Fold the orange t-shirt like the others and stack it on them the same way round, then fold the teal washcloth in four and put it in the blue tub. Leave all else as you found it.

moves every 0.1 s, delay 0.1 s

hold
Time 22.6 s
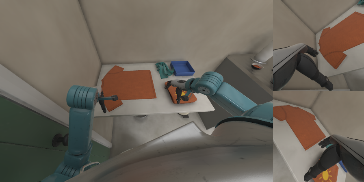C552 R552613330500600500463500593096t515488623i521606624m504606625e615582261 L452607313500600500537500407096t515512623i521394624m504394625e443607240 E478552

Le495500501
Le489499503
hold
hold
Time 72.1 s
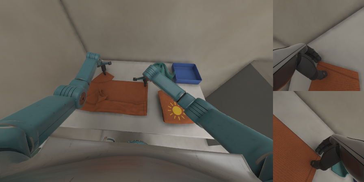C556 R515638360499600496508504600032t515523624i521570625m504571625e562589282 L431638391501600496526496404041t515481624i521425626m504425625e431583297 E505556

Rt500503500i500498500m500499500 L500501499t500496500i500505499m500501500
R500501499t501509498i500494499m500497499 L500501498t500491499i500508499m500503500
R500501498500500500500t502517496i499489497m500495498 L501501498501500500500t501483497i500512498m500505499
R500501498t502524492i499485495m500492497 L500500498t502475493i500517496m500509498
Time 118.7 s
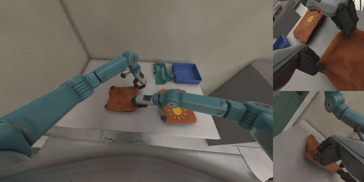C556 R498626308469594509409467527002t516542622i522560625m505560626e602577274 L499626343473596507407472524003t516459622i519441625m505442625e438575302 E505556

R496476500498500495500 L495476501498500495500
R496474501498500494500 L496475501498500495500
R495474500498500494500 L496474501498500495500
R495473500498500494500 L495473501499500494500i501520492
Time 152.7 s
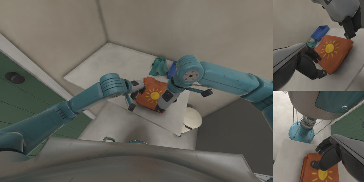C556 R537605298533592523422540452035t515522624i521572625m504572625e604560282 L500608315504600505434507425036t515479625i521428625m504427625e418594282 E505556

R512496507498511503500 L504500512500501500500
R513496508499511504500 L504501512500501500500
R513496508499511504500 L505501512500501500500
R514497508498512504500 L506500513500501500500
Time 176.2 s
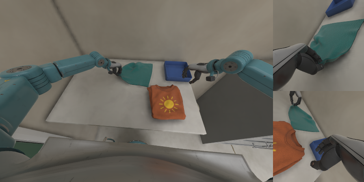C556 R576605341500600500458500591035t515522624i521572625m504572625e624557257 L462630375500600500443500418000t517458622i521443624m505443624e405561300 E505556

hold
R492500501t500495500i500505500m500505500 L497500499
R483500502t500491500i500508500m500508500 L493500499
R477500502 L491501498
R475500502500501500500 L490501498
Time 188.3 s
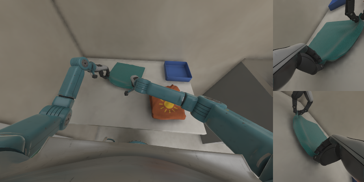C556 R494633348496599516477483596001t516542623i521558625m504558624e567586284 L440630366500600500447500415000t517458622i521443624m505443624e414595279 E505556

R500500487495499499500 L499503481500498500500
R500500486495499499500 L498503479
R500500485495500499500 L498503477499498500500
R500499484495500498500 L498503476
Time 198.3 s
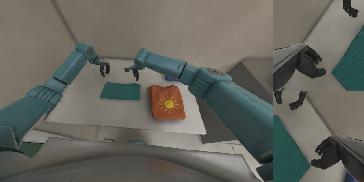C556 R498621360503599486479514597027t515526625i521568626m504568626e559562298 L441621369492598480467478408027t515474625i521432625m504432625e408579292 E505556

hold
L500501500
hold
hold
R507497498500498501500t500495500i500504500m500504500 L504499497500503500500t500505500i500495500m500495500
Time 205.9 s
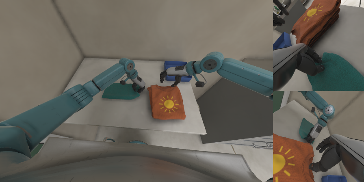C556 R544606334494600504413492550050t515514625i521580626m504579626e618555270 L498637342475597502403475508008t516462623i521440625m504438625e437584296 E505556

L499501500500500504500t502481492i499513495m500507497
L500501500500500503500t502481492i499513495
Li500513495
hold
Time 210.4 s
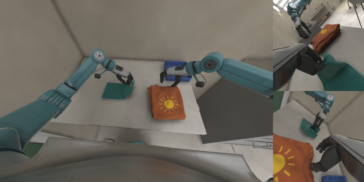C556 R544606334494600504413492550050t515514625i521580626m504579626e618555270 L480617343517599499402517508002t516459622i521441625m504442624e414585290 E505556

L473497502499500490500
L474500502499500489500
L474503503499500489500
L475506502499500489500
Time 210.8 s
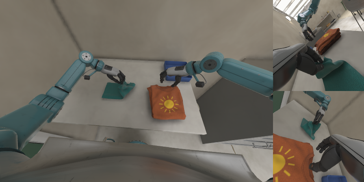C556 R544606334494600504413492550050t515514625i521580626m504579626e618555270 L470616344532595498406532508002t516459622i522441625m504442625e408586286 E505556

L475508502499500489500
L477510501499500489500t502481492
L479511501499500490500
L481512502499500491500
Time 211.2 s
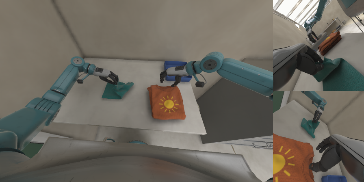C556 R544606334494600504413492550050t515514625i521580626m504579626e618555270 L460619345547588496412547507002t516458622i522440626m504441625e405587283 E505556

L484512502499500492500i498518493
L486512501499500493500t502481492
L487513501500500494500
L488513501500500495500
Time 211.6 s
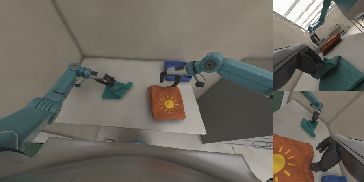C556 R544606334494600504413492550050t515514625i521580626m504579626e618555270 L453624345557582495419558506002t516457622i520439626m504441625e406587284 E505556

L490513501500500495500m500509496
L492512501499500496500
L493510501499500497500
L496507500500500498500
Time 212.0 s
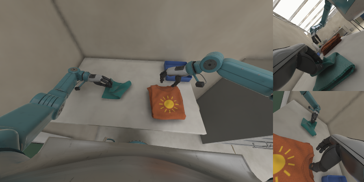C556 R544606334494600504413493550050t515514625i521580626m504579626e618555270 L449629346563577495423563506002t515457622i520439626m504441625e409585288 E505556

L499503500
hold
hold
hold
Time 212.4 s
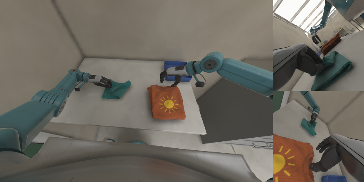C556 R544606334494600504413492550050t515514625i521580626m504579626e618555270 L449630346564577495424564506002t515457622i520439626m504441625e411584290 E505556

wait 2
L502495500500500502500
L506490500500500503500
L508487499500500504500
L510486499500500505500
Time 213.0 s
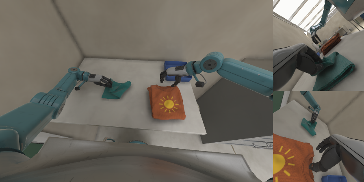C556 R544606334494600504413492550050t515514625i521580626m504579626e618555270 L450628346562579495422562506002t515457622i520439626m504441625e409586286 E505556

L511486499500500505500
L513485499501500505500
L515486498501500506500
L517486498501500507500
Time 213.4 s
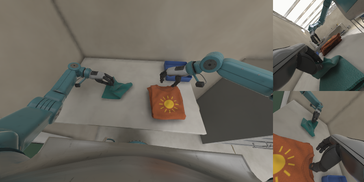C556 R544606334494600504413492550050t515514625i521580626m504579626e618555270 L454623345556583496417556507002t515457622i520439626m504441625e406588284 E505556

L519488498500500508500t503481491
L522488498500500509500e498497502
L525489498501500509500e500496504
L526490498501500510500
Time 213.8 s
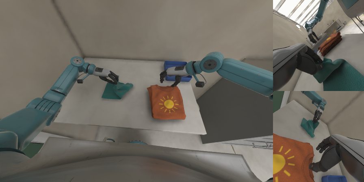C556 R544606334494600504413493550050t515514625i521580626m504579626e618555270 L462617344545589496411545507002t515458622i520440626m504442625e405587283 E505556

L527493498501500510500
L527497498501500510500
L527500498501500510500t503480491i500519493
L527503498501500510500
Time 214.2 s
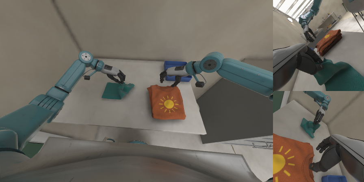C556 R544606334494600504413493550050t515514625i521580626m504579626e618555270 L474615344529596498405529508002t515458623i520440626m504442625e409586287 E505556

L528506498501500510500
L527508498501500510500t502478490m501509496
L525508498501500509500
L523509498501500509500
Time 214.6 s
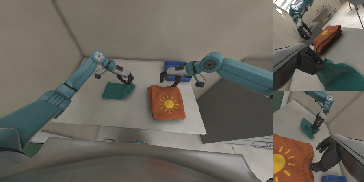C556 R544606334494600504413493550050t515514625i521580626m504579626e618555270 L485618343515599499401515508002t516459623i521441626m504443625e417585291 E505556

L521510499501500509500
L519511499501500508500
L517512498501500507500
L516512498500500507500
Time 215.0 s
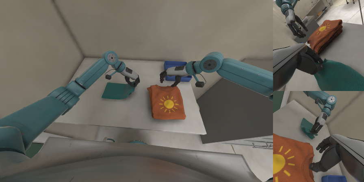C556 R544606334494600504413493550050t515514625i521580626m504579626e618555270 L493622342503600500400503508002t516459623i521442626m505443625e423584294 E505556

L514512499500500506500
L513512499501500506500
L511511499501500505500
L509509499501500504500
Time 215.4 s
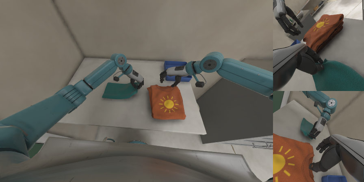C556 R544606334494600504413493550050t515514625i521580626m504579626e618555270 L499628341493600501401493509002t516460623i521442626m505443625e431584296 E505556

L505506500
L502502500500500501500
hold
hold
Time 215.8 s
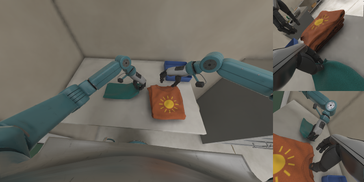C556 R544606334494600504413492550050t515514625i521580626m504579626e618555270 L501630341490599501401490508002t516460623i521442626m505443625e433584296 E505556

L498497499500500499500
L496493498500500498500
L495490497500500498500
L494488497500500497500
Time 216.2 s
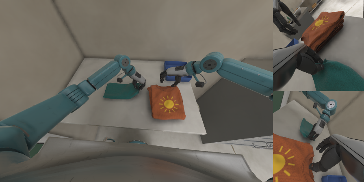C556 R544606334494600504413492550050t515514625i521580626m504579626e618555270 L500628341491600501401491508002t516460623i521442626m505443625e431584296 E505556

L493486497499500497500
L493485497499500496500
L494486497500500497500
L494487497500500497500
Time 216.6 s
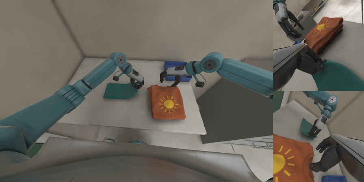C556 R544606334494600504413492550050t515514625i521580626m504579626e618555270 L498622340496600500400496508002t516460623i521442626m505443625e427584295 E505556

L495488497499500497500
L496491498499500498500
L498495499
hold
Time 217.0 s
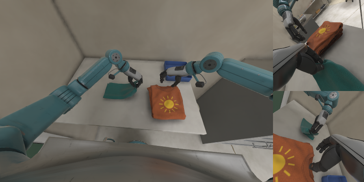C556 R544606334494600504413492550050t515514625i521580626m504579626e618555270 L496617338500600500400500508002t516460623i521442626m505443625e424584294 E505556

hold
hold
L494497501500500497500
L488495501500500495500
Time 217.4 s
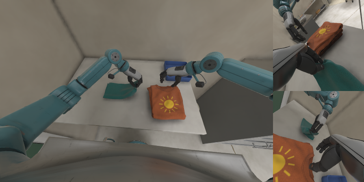C556 R544606334494600504413492550050t515514625i521580626m504579626e618555270 L495617338500600500400500508002t516460623i521442626m505443625e423584294 E505556

L484494501500500494500
L482494502499500493500
L479494502499500492500
L477496502499500492500
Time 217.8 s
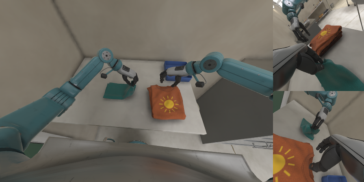C556 R544606334494600504413492550050t515514625i521580626m504579626e618555270 L489614339510600499401510508002t516459623i521442626m505443625e418585292 E505556

L476497502499500491500
L475498502499500491500
L473500502499500490500
L472502502499500489500
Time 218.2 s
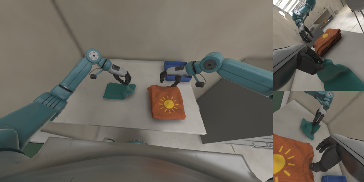C556 R544606334494600504413492550050t515514625i521580626m504579626e618555270 L477613340525597498404525508002t516459623i521441626m505443625e408586286 E505556

L472506502499500489500
L472510502499500489500
L473513502499500489500
L474514502499500490500
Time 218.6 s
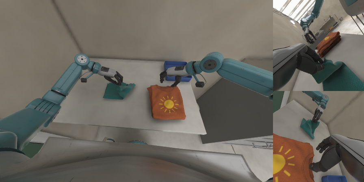C556 R544606334494600504413492550050t515514625i521580626m504579626e618555270 L467616341539592497408539507002t516459623i521441626m505443625e405588282 E505556

L476515502499500491500
L479515502499500491500i498519492
L482516502499500492500
L484517501500500493500i499519492
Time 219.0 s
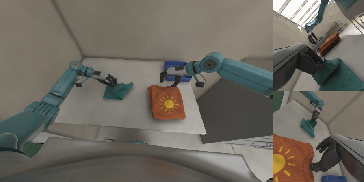C556 R544606334494600504413492550050t515514625i521580626m504579626e618555270 L458622342552585496415552507002t516458623i520441626m505443625e404589280 E505556

L486516501500500494500
L488516501499500495500
L491515501499500496500
L492513501500500496500
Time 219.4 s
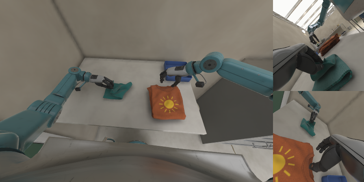C556 R544606334494600504413492550050t515514625i521580626m504579626e618555270 L452629342560580495420560506002t516458623i521441626m505442625e407589282 E505556

hold
L499502500
L500501500
hold
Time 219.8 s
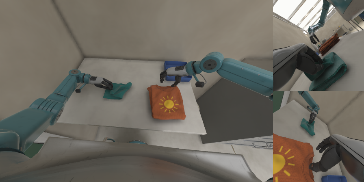C556 R544606334494600504413492550050t515514625i521580626m504579626e618555270 L451631342562579495422562507002t516458623i521441626m505442625e408589283 E505556

hold
hold
L498501500500500499500
L496502500500500497500
L495502500500500497500
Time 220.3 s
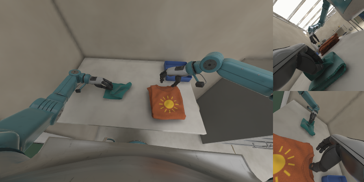C556 R544606334494600504413492550050t515514625i521580626m504579626e618555270 L451631342562578495422562506002t516458623i521440626m505442625e408588284 E505556

L495502499500500497500
L495502500500500497500
L495502500499500497500t502479491
L497501500t501485494i500515494m500506497
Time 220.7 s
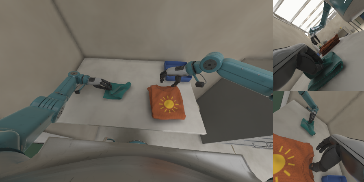C556 R544606334494600504413492550050t515514625i521580626m504579626e618555270 L449632342565575495425566506002t516458623i521440626m505442625e409587286 E505556

L498500500t500498499i500507497m499502498
L498500500t499508502i500500499m499497500
L497500500t499508502m500499500
L497499500t499511501i500497499m500495500
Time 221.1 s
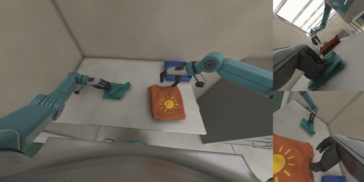C556 R544606334494600504413492550050t515514625i521580626m504579626e618555270 L447632342567574495426567506007t516463624i521440626m504440625e410586287 E505556

Li500498500m500498500
L498500500i500496500m500496500
L498500500t500501500
L497499500t500502500i500496500m500496500
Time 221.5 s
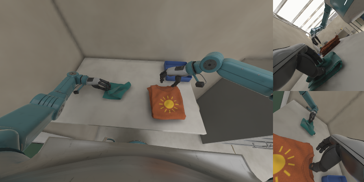C556 R544606334494600504413492550050t515514625i521580626m504579626e618555270 L447632342567574495426567506019t515471624i521438625m504437625e409586287 E505556

L497499500
L495500500
L492500500
L489499501500499501500
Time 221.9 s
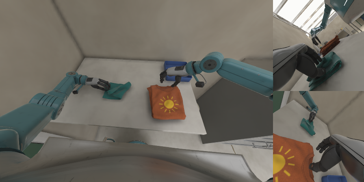C556 R544606334494600504413492550050t515514625i521580626m504579626e618555270 L445632342567574495426567506024t515473624i521434625m504434625e409585288 E505556

L487499501500498502500
L487499500500497502500
L489499500
L491498500500497501500
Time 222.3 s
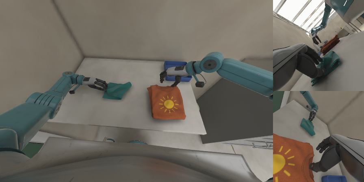C556 R544606334494600504413492550050t515514625i521580626m504579626e618555270 L440631342565576496424565504024t515473624i521434625m504433625e407584287 E505556

L493497501500496502500t500502500i500498500m500498500
L496496501500495503500
L498494501500495503500t500502500i500498500m500498500
L498493502500494502500t500502500i500498500m500498500
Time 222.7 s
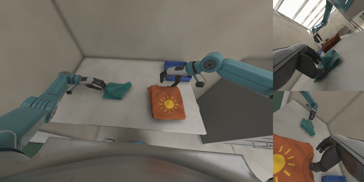C556 R544606334494600504413492550050t515514625i521580626m504579626e618555270 L437630343562578500422562499027t515474624i521432625m504432625e402587281 E505556

L498491503500494502500t500503500i500498500m500498500e487502486
L499491502500495502500t500502500
L500491502500496502500t500502500i500498500m500498500
L501491502500496501500
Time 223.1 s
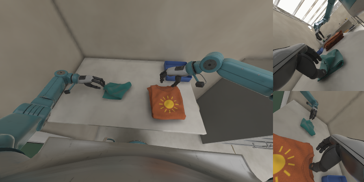C556 R544606334494600504413492550050t515514625i521580626m504579626e618555270 L436627344560580505420560493031t515477624i521430625m504430625e398587277 E505556

L500492502500497501500
L500496501
hold
hold
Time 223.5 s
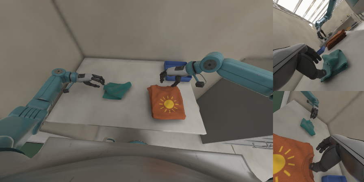C556 R544606334494600504413492550050t515514625i521580626m504579626e618555270 L436624345558581507420559490034t515477624i521429625m504428626e396588274 E505556

hold
R492500502499501499500 L500499500
R484500505499503499500i500499500 L499498499
R479501507499504499500 L498498499500501501500
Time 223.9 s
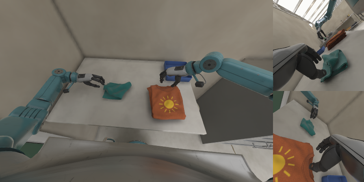C556 R543606334494600503414493550050t515514625i521580626m504579626e617555271 L436624345558581507420559490034t515477624i521429625m504428626e396588274 E505556

R476502508500504499500t500501500 L498498498
R473503509500505499500 L498497498500501501500
R471503509499506499500i500499500m500499500e480501520 L498497498500501501500
R468504510499506499500 L498497498500502501500
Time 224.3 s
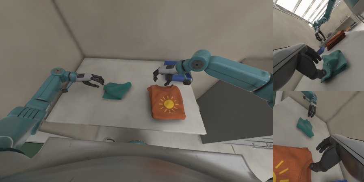C556 R533606338496600503417495556049t515515625i521579626m504579626e610556278 L435623344557582506419558491034t515477624i521429625m504428626e395587274 E505556

R467505511499506499500 L498497498
R466507512499506499500 L498497498500502501500
R465507512499507499500i500499500m500499500 L498497497500502501500
R464508512499507498500t500501500 L497496497500502501500
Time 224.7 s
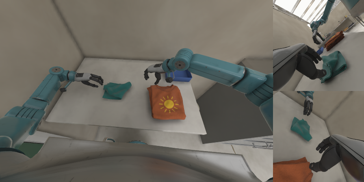C556 R519609342498600501422497563048t515515625i521578626m504578626e599558287 L435622343556582505418557493034t515477624i521429625m504428626e394586274 E505556

R464509512500507498500 L497496497500502501500
R464510512499506498500 L498496497500502501500
R465511512499506498500 L498497497500502501500
R467511512499505498500e462501511 L498497497500502501500
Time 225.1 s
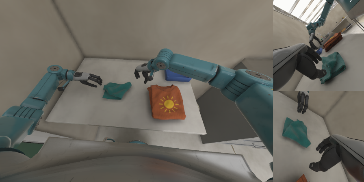C556 R504612347500600499429501570047t515516625i521577626m504577626e583561294 L434620342555583503417555496034t515477624i521429625m504428626e393586274 E505556

R469513512499505499500 L498496498500502501500
R471513511498505499500 L498496498
R473515509498504499500 L498497498500501501500
R476513509499503498500 L498498498500502501500
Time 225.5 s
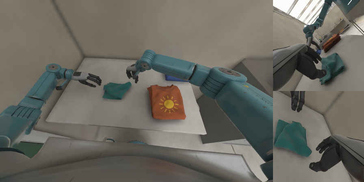C556 R489619353503600495435505576047t515516625i521577626m504577626e563562298 L432618340554584502416554498034t515477624i521429625m504428626e392585273 E505556

R478513509500503498500 L499498498
R481511508500503499500 L499498498
R484510506499503500500 L499498498500501500500
R491506503 L499498499
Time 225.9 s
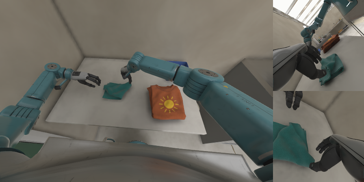C556 R481623356505600494438508578047t515516625i521577626m504577626e552563298 L432618340553585501415553499034t515477624i521429625m504428626e391584273 E505556

hold
hold
hold
hold
